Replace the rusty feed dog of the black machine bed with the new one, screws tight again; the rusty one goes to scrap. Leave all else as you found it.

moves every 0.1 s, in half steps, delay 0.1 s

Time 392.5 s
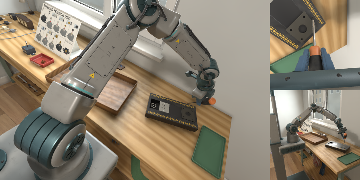C544 R610618372541591511567462564027e508526359

R439484524473476487500
R439484524475474486500
R439486524475474486500
R440488523473476487500
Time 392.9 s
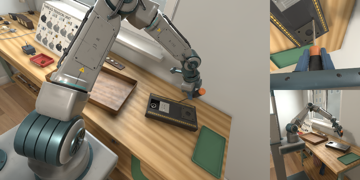C544 R596615378549587502548471583027e492524364

R442492527473476487500e415520531
R443496531474476489500
R448504531474476489500
R453512533473476487500
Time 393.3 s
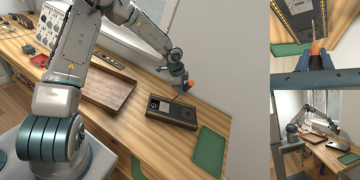C544 R584614383557582496530484594027e475526370

R459522538475476486500
R463528538478478487500
R480520525486486492500
R493508509495494498500
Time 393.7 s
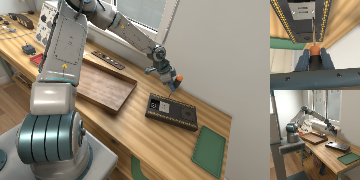C544 R576618390565576493515497599027e462534375

hold
hold
R500508500500502500500
R499516498
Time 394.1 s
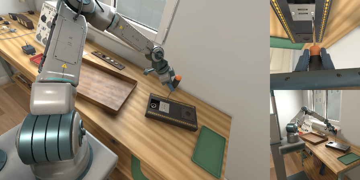C544 R575619391566575493512499599027e461536376

R501518497502502499500
R499514498
R500512500
R500512500500502500500
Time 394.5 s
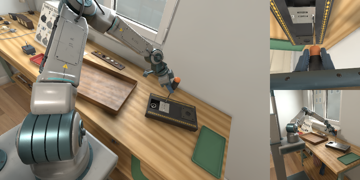C544 R575622391566575492514498599027e461538377

R502510499500516500500
R502510499500530500500
R500510500498538501500
R500510500500538500500
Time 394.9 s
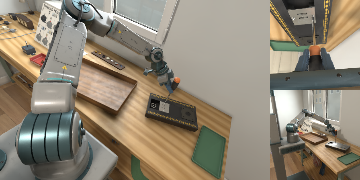C544 R575622391564575483527498596027e459544379

R499510498500538500500
R501510497500540500500
R501510497500542500500
R501510497501542502500
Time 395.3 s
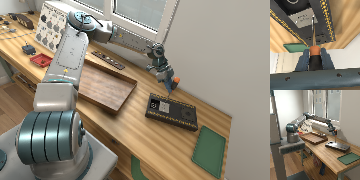C544 R575623391557575467552499586027e460556384

R501510497501542502500
R501510497500542500500
R501510497500542500500
R501510497500540500500
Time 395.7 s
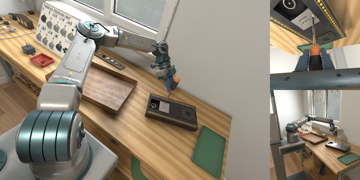C544 R575623391546575452573499568027e467564386

R500510496500526500500
hold
hold
hold
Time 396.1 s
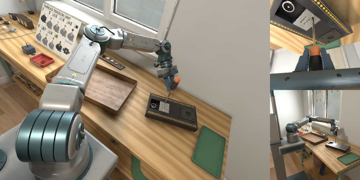C544 R575623391539575447581499558026e473567386

R502504499
R502498499
R502490499e504504500
R502482499501500502500e502496499
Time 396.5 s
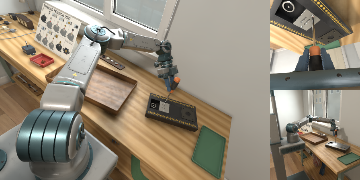C544 R575623391539575446582499558026e473567386

R501474497500488500500
R500468494499474498500
R496486489499464498500
R496496484499464498500
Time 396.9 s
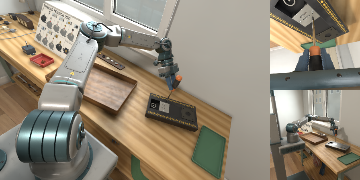C544 R575618390545575452574499567026e470564386

R496496480500464500500
R496496478500462500500
R496498478500462500500
R494500479500464500500
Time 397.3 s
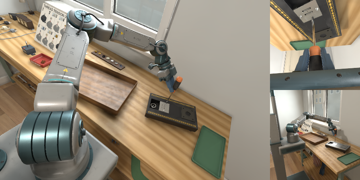C544 R575618386556575466553499585026e460555383

R494500479500464500500
R494500479500464500500
R494500479500464500500
R494500479500464500500
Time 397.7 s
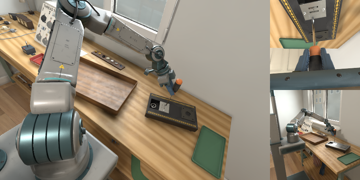C544 R574618382564575481530499596026e457542378

R494502479500464500500
R493504481500464500500
R494508485498464501500
R496510491500466500500
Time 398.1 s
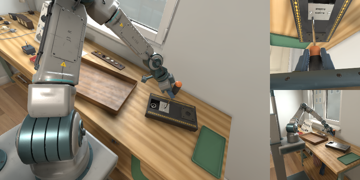C544 R572619378567575498504499600026e463524368

R497506497500478500500
hold
R499500503501498502500
hold
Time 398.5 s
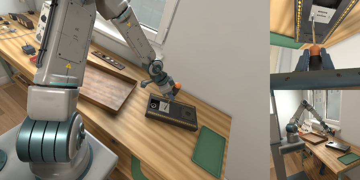C544 R572620377566574507491499600026e472514360

hold
R499502498
R499506498
R501512497
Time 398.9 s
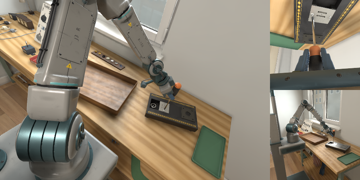C544 R572620377566575507490499600026e473513359

R502514499
R500514500
R499510498500502500500
R499512498500516500500
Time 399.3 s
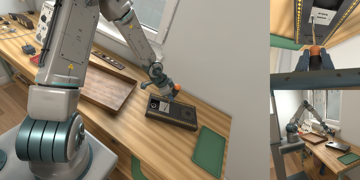C544 R572622377566575507491499600026e475514360

R501512497498530501500
R500512500496538501500
R500512500499540503500
R499510498501540502500
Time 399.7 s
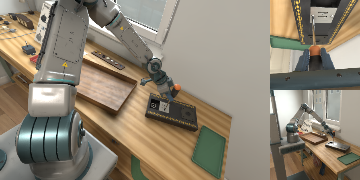C544 R572622377566575493511499599026e464525369

R499510498500540500500e458604551
R500510500500542500500
R500510500500542500500
R499510498500542500500
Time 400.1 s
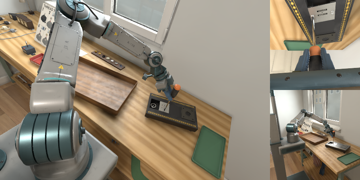C544 R572623376561575475538499592026e455545379

R499510498500542500500
R499510498500542500500
R501510497500540500500
R501510497501528502500
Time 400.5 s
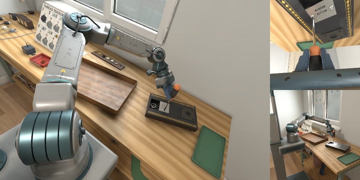C544 R572623377552575459562499579026e457558384

hold
hold
hold
R497504499501504497500
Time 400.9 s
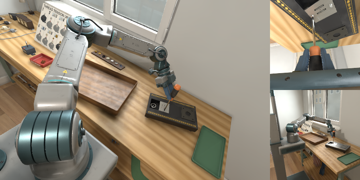C544 R572623376549575456567500574026e459561385

R497496499501506497500
R497488499
R503480497503506501500
R516464485513512501500
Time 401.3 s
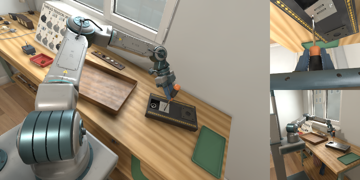C544 R572623376549575455569499573026e459561385

R530450471524518501500
R543446462529522497500
R541482462531522503500e558450484
R546498463532522505500e566458483
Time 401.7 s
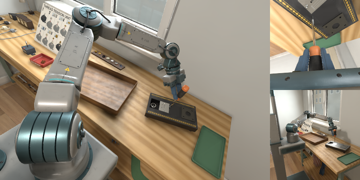C544 R578615371542583463577489563026e466551383

R547502460532520505500
R548510458532518505500
R550516459532520505500
R550518459532520505500
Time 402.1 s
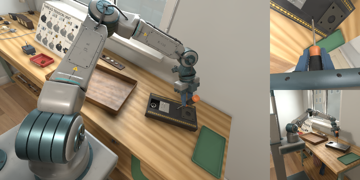C544 R588616362535591477586479547026e481542378

R550518459532520505500
R550518459532520505500e582478462
R552518458532520505500e581484460
R552520458531520503500
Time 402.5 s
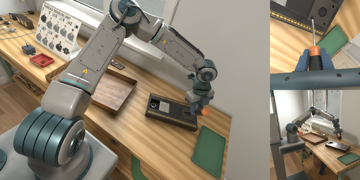C544 R598620355529595492592474531026e498536371

R552520458531520503500
R552518458532520505500
R552518458532520505500
R550518459532520505500
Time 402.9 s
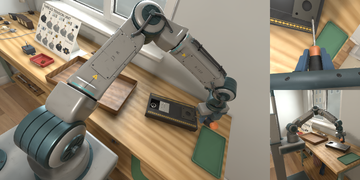C544 R610624345526596512596473508026e515534361

R551520461532520505500e571512444
R549524461532520505500e569520445
R547528462531520503500e566522444
R544532465531520503500e562524444
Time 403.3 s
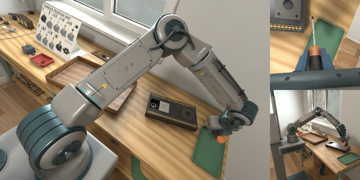C544 R621629337526592529597477489026e530536349

R540536469532520505500e559530443
R537544473532520505500e557536443
R535548475532522505500e554540445
R532556477532522505500e550546446
